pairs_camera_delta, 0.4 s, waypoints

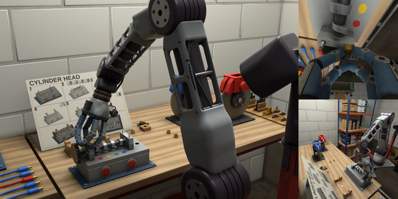R -209 142 1050, -32 94 -8, 75 20 -63, 10, tips 18 -12 146, 18 14 145, -18 4 145, -18 -5 145. Base. Camera 591, -1 -95 -30

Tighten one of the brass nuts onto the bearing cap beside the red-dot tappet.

position x=+1 y=-1 z=+1 rotation rx=+0.2 ry=+1.1 rz=+0.3 grip=-10 thumb thumb_x=+0 thumb_y=+0 thumb_z=+0 index index_x=+0 index_y=-2 index_z=+0 middle middle_x=+0 middle_y=-1 middle_z=+0 ring ring_x=+0 ring_y=+1 ring_z=+0 | base forward=+0 left=+0 turn_left=+0.0
